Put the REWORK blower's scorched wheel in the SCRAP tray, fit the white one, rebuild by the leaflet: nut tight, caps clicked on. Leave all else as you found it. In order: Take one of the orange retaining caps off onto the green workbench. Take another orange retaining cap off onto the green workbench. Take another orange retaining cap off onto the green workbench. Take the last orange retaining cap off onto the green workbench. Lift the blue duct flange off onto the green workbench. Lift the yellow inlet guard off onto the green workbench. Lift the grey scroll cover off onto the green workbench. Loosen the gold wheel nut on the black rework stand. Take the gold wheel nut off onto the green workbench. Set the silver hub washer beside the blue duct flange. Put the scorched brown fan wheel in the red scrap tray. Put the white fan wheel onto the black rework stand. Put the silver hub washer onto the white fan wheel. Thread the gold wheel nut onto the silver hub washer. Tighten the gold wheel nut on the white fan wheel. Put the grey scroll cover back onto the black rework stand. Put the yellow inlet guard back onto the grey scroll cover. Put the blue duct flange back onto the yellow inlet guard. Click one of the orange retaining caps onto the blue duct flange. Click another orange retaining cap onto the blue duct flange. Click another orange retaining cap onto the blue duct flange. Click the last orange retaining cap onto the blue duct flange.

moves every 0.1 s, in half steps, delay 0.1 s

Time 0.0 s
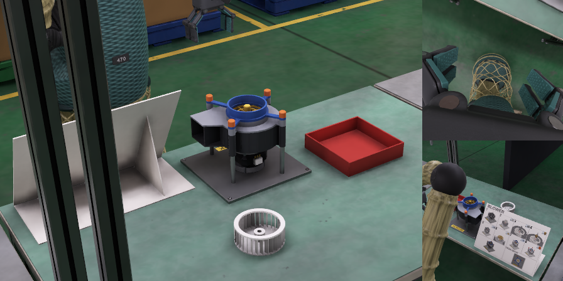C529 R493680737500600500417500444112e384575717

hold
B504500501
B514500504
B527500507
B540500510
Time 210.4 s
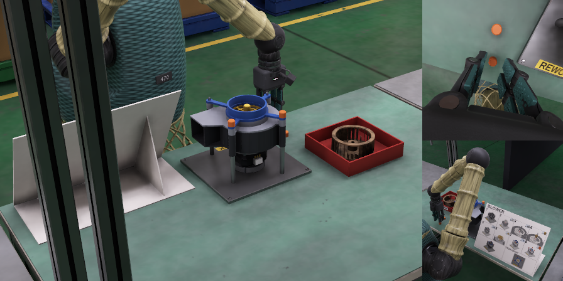C529 R534730707500600500417500445032e456596661

R502518500
R500532500
R500538498
R500530500e516514499
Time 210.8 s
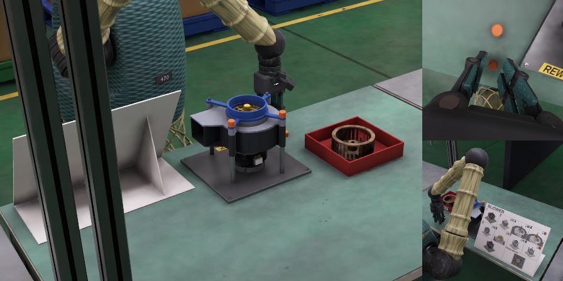C529 R535737707500600500417500445032e459598662

R500518500
R498508500
hold
hold
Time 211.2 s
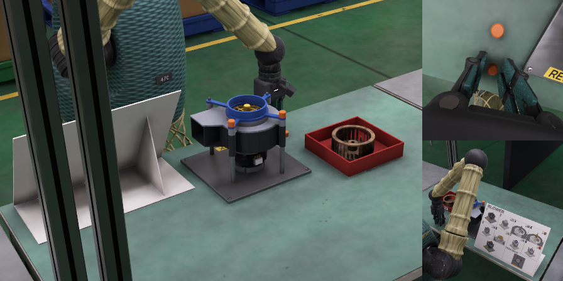C529 R534739707500600500417500445032e461599662

R500500500500500500476
hold
hold
hold
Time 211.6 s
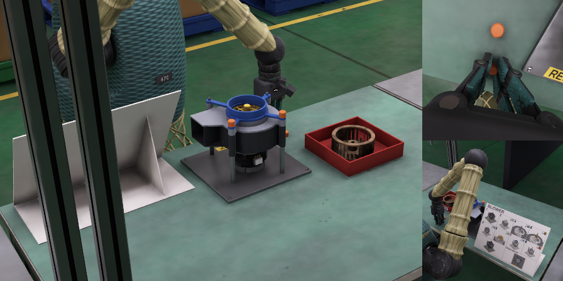C529 R534739707500600500417500445014e461599662

hold
hold
R500486500
R500466500
R497438496e462478491
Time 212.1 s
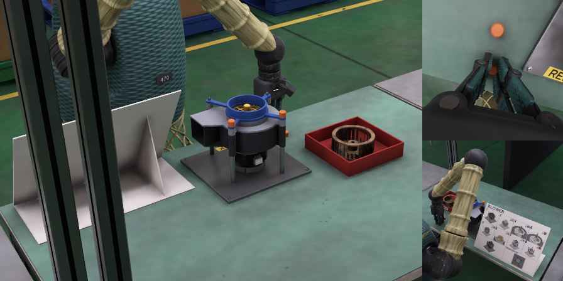C529 R534737707500600500416500445014e459597662

R491416494e442472484
R481402483e425468481
R471400475e415468479
R459404465e406470474
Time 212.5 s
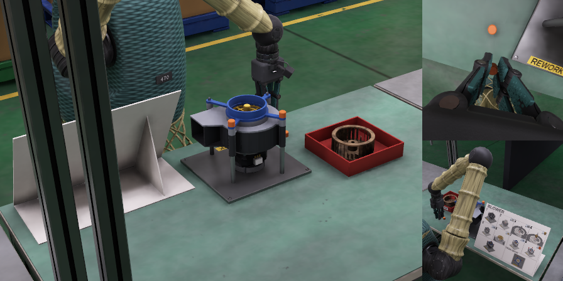C529 R531718705501600500417500445014e443590658

R450412458e400476473
R442422449e395484472
R435430445e391490471
R430438439e389494471
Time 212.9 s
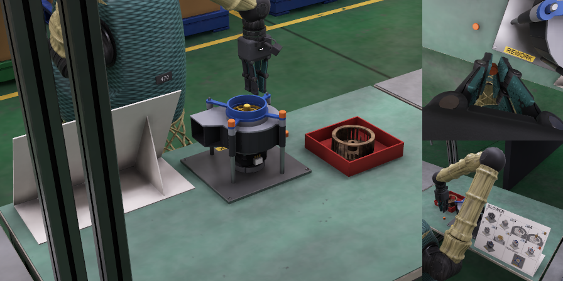C529 R520700695501600500417501445013e420586652

R426444436e389500471
R423450434e388506473
R423454434e390512477
R426460436e395516480
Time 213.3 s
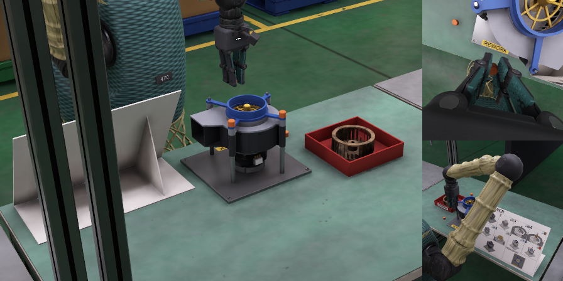C529 R504688681501600500417501445013e395588646

R433470441e408520484
R452490458e439518489
R473506476e470512491
R490508490
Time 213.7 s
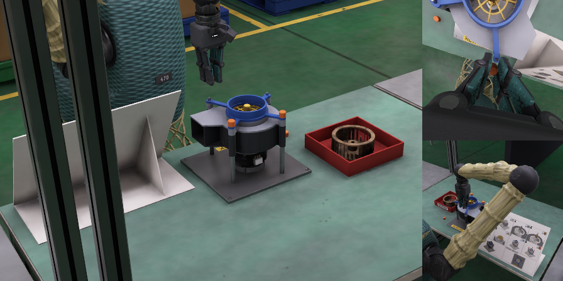C529 R492683671501600500417501445013e381591643

hold
hold
hold
R502514502
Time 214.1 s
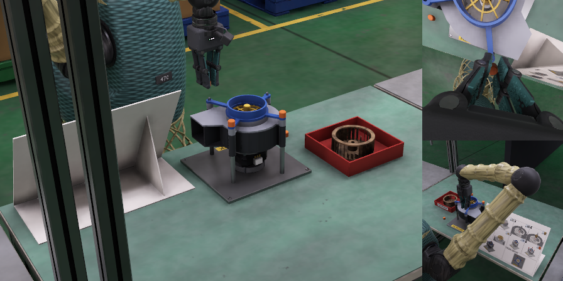C529 R491684670500600500417500445013e380592642

R505530503
R504538501
R502538502
R500532500e510508488
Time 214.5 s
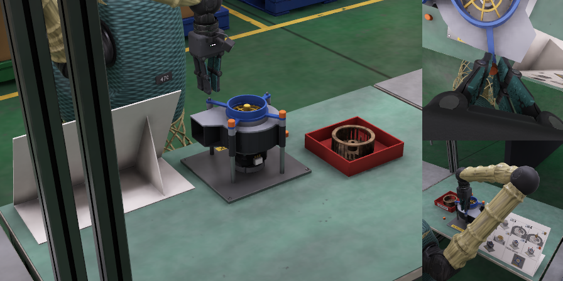C529 R491691670500600500417500445013e383592642

R500526502e508510488
R500522500
R500518502
R500512500
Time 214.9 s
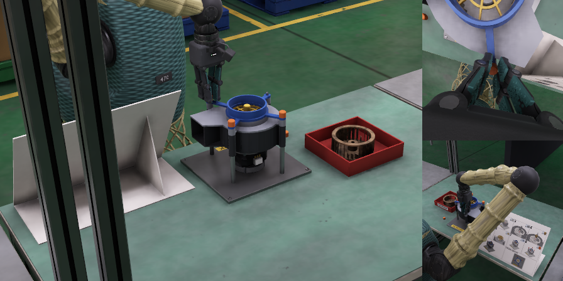C529 R491695670500600500417500445013e385593640

R500506500
R500498500
R500494500
R500492500
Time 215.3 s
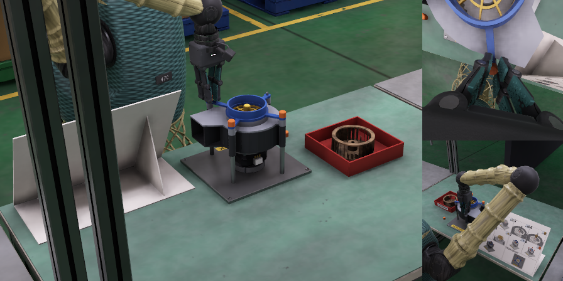C529 R491695670500600500417500445013e384593640

hold
hold
R500492500500500500518
hold
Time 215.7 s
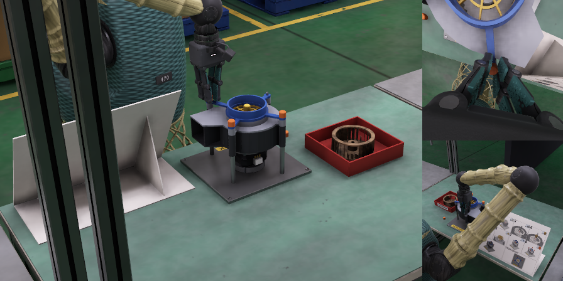C529 R491695670500600500417500445013e384593640

hold
hold
hold
hold
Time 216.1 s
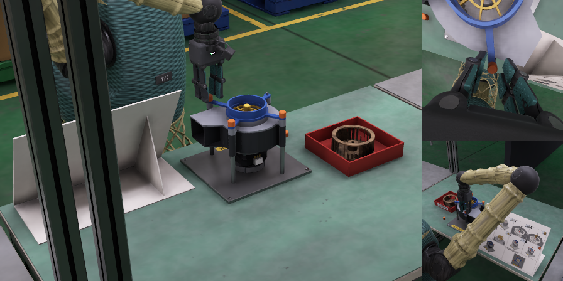C529 R491694670500600500417500445032e384593641

hold
R500500502
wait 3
R500488500
R500474502
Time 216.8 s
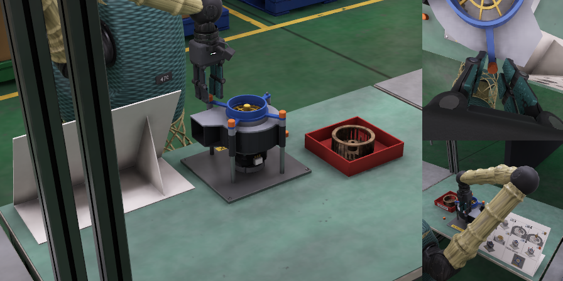C529 R491694670500600500417500445032e384593641

R504466509e495492507
R511468518e506490509
R525486538e533482516
R539508560e563478521
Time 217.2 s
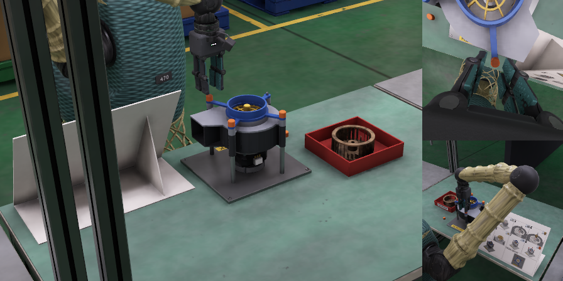C529 R493688673500600500417500445032e386590643

R553528570e587478523
R561542568e600484523
R566552561e607492521
R570556552e609500521
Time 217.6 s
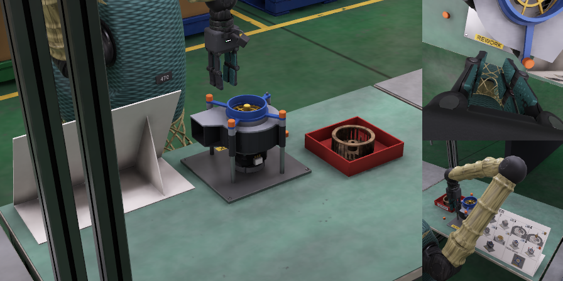C529 R505694687500600500417499445032e407586649

R575558544e611508519
R577560535e608516515
R580562524e606524514
R582562516e602530512
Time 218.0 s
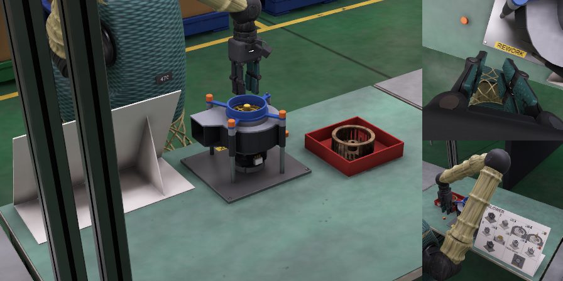C529 R521707696499600500417499445032e431589653

R583564508e595536509
R579566500e591542508
R570566496e580544506
R557562492e565540503
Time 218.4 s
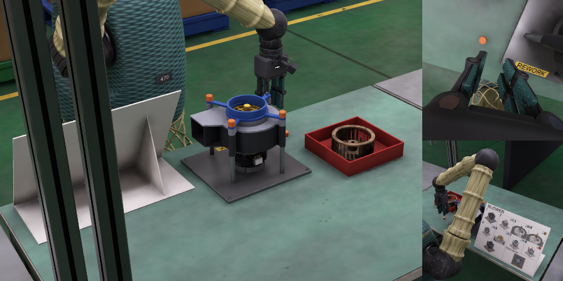C529 R536719697499600500417499445032e447595655

R535550494e545530502
R517534495e525518502
R506516497e510508500
hold
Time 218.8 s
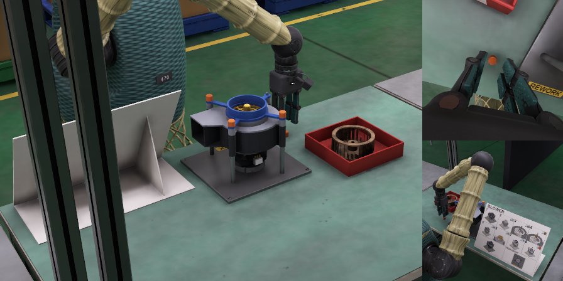C529 R545730696499600500417500445032e458602655

hold
R500500500
R500502500
R500508500
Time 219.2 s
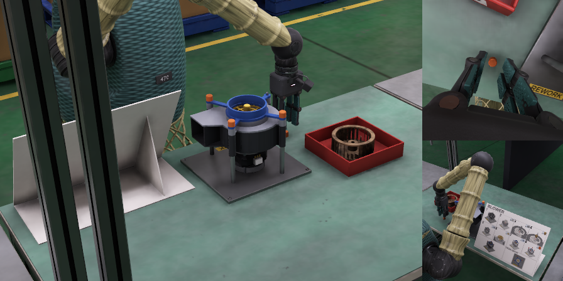C529 R545730696500600500417500445032e458602655

R500518500
R500530500
R500536500e518516499
R498530500e514514498
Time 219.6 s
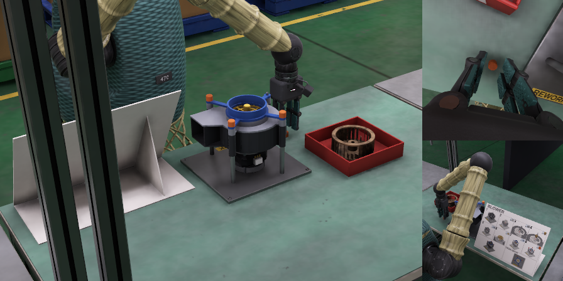C529 R545736696500600500416500445032e461604655

R498520500e510508500
R500508502e506504501
R500502502
hold
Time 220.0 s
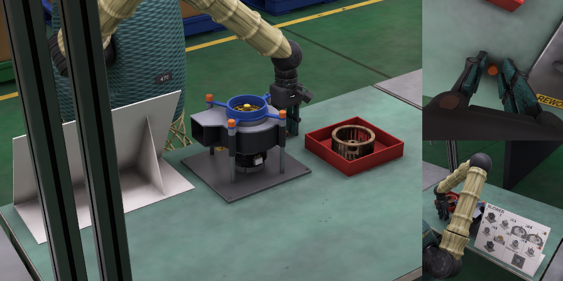C529 R545739696500600500416500445032e462606655

R500500500500500500476
hold
hold
hold
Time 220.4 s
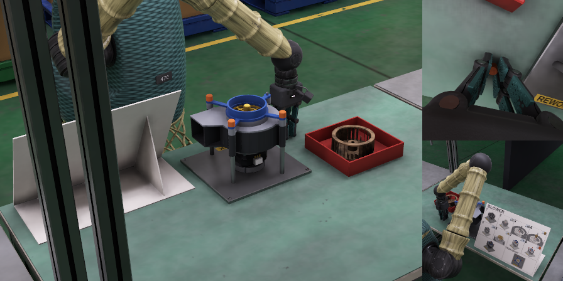C529 R545739696500600500417500445014e462606655

hold
hold
R500484500
R500466500
R498438498e467476498
